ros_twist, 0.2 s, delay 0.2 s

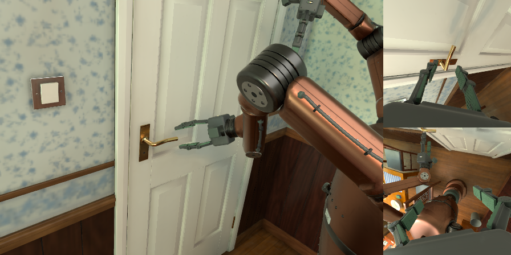R 424 -295 1387, 3 33 -94, 11 -94 -32, 138. L 704 -76 1063, 90 -2 -44, -43 16 -89, 56. Camera 306 788 1511, 36 -84 -39, -89 -43 11

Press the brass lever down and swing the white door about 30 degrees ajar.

right_twist: {linear: {x: 0.000, y: 0.000, z: 0.000}, angular: {x: 0.00, y: 0.00, z: 0.00}}
right_gripper: {position: 0.138}
left_twist: {linear: {x: 0.008, y: -0.006, z: -0.007}, angular: {x: 0.02, y: -0.02, z: -0.04}}
left_gripper: {position: 0.056}
